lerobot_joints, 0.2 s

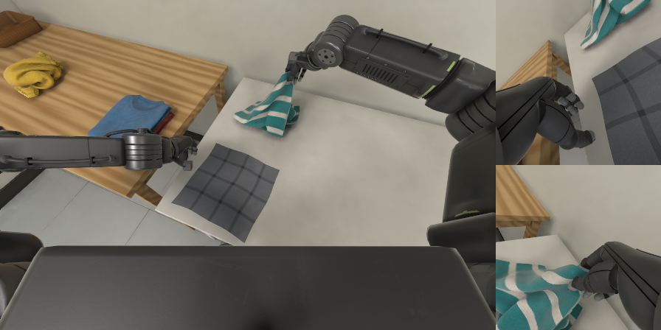R joints 91 42 -90 93 63 -56 56, 632 -129 943, 7 18 -98, 99 11 9, 0, tips 13 38 105, 20 46 106, 1 44 106, -11 38 102, -23 40 92. L joints 94 64 -117 140 34 -65 83, 407 180 832, 0 0 -100, -99 17 0, 34, tips 12 -16 105, 18 -63 105, 3 -63 105, -11 -63 102, -23 -64 92. Torso joints 640. Base. Head 0 60. Camera 120 0 1293, 50 0 -87, 0 -100 0
{"right_j1.pos": 90.5, "right_j2.pos": 41.8, "right_j3.pos": -89.6, "right_j4.pos": 93.1, "right_j5.pos": 63.4, "right_j6.pos": -55.7, "right_j7.pos": 56.4, "right_grip.pos": 0, "right_thumb_x.pos": 13.4, "right_thumb_y.pos": 37.6, "right_thumb_z.pos": 105.1, "right_index_x.pos": 19.5, "right_index_y.pos": 46.2, "right_index_z.pos": 106.5, "right_middle_x.pos": 0.7, "right_middle_y.pos": 43.9, "right_middle_z.pos": 106.3, "right_ring_x.pos": -10.5, "right_ring_y.pos": 38.3, "right_ring_z.pos": 102.4, "right_little_x.pos": -23.5, "right_little_y.pos": 39.7, "right_little_z.pos": 91.7, "left_j1.pos": 94.1, "left_j2.pos": 63.9, "left_j3.pos": -117.1, "left_j4.pos": 140.4, "left_j5.pos": 34.1, "left_j6.pos": -64.5, "left_j7.pos": 82.8, "left_grip.pos": 42, "left_thumb_x.pos": 12.4, "left_thumb_y.pos": -16.1, "left_thumb_z.pos": 104.6, "left_index_x.pos": 17.7, "left_index_y.pos": -62.7, "left_index_z.pos": 105.4, "left_middle_x.pos": 3.5, "left_middle_y.pos": -62.5, "left_middle_z.pos": 105.0, "left_ring_x.pos": -10.7, "left_ring_y.pos": -63.0, "left_ring_z.pos": 101.9, "left_little_x.pos": -22.8, "left_little_y.pos": -64.5, "left_little_z.pos": 91.7, "t1.pos": 640.4, "forward.pos": 0.0, "left.pos": 0.0, "turn_left.pos": 0.0, "pan.pos": 0.1, "tilt.pos": 60.1}

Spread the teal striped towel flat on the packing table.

{"right_j1.pos": 90.8, "right_j2.pos": 41.8, "right_j3.pos": -89.6, "right_j4.pos": 93.1, "right_j5.pos": 63.6, "right_j6.pos": -55.8, "right_j7.pos": 56.4, "right_grip.pos": 0, "right_thumb_x.pos": 16.5, "right_thumb_y.pos": 68.9, "right_thumb_z.pos": 89.2, "right_index_x.pos": 15.8, "right_index_y.pos": 27.4, "right_index_z.pos": 98.0, "right_middle_x.pos": 3.6, "right_middle_y.pos": 34.4, "right_middle_z.pos": 101.2, "right_ring_x.pos": -10.1, "right_ring_y.pos": 37.7, "right_ring_z.pos": 101.6, "right_little_x.pos": -23.3, "right_little_y.pos": 40.0, "right_little_z.pos": 91.7, "left_j1.pos": 94.5, "left_j2.pos": 64.1, "left_j3.pos": -117.0, "left_j4.pos": 140.6, "left_j5.pos": 34.5, "left_j6.pos": -64.6, "left_j7.pos": 82.6, "left_grip.pos": 42, "left_thumb_x.pos": 12.1, "left_thumb_y.pos": -16.0, "left_thumb_z.pos": 104.5, "left_index_x.pos": 17.7, "left_index_y.pos": -62.6, "left_index_z.pos": 105.4, "left_middle_x.pos": 3.4, "left_middle_y.pos": -62.4, "left_middle_z.pos": 104.9, "left_ring_x.pos": -10.7, "left_ring_y.pos": -63.0, "left_ring_z.pos": 101.8, "left_little_x.pos": -22.7, "left_little_y.pos": -64.5, "left_little_z.pos": 91.7, "t1.pos": 644.8, "forward.pos": 0.0, "left.pos": 0.0, "turn_left.pos": 0.0, "pan.pos": 0.0, "tilt.pos": 60.0}
